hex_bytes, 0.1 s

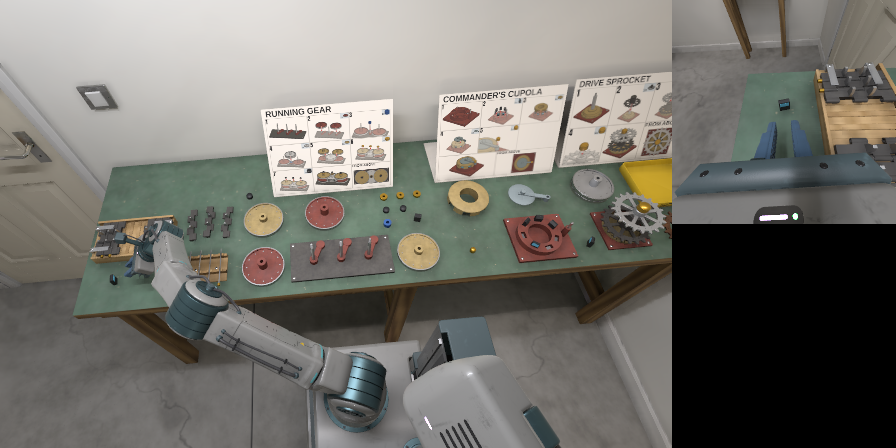R -640 1058 520, -73 67 -10, -15 -1 99, 20. Base. Camera 1127, -2 84 53, 100 3 0

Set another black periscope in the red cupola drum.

82380583D82780A7E9D19800800800
